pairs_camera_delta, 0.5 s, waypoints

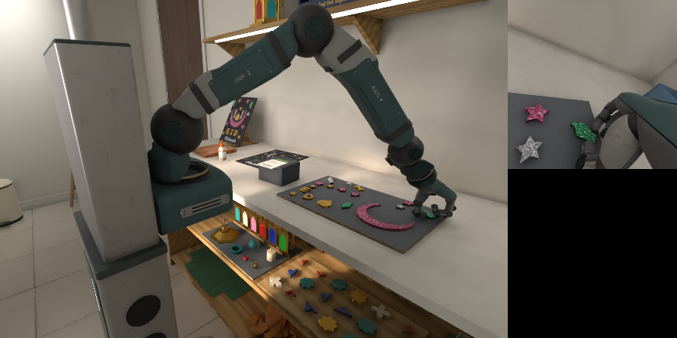R 482 136 737, 2 91 42, 100 1 -8, 11, tips 17 29 106, 18 65 108, 7 44 74. Base. Camera 379, -2 -95 -32

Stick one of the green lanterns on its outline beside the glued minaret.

position x=+1 y=+2 z=+1 rotation rx=+0.1 ry=-0.1 rz=+0.0 grip=-7 thumb thumb_x=+0 thumb_y=+5 thumb_z=+0 index index_x=+0 index_y=-5 index_z=+0 middle middle_x=+0 middle_y=-1 middle_z=+0 | base forward=+0 left=+0 turn_left=+0.0
